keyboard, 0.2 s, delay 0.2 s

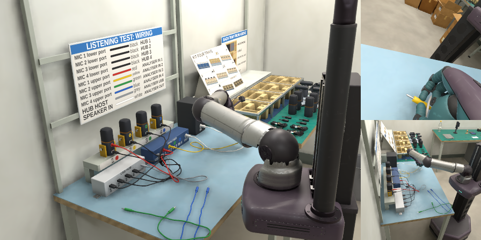R 265 700 1523, 15 98 9, 52 0 -86, 0, tips 17 37 105, 19 54 107, 6 44 65, -10 41 58, -21 41 52. Base. Camera 729, -2 35 94, 100 4 0

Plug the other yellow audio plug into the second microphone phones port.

> d2 s1 e1 middle 0 0 -1 ring 0 1 -1
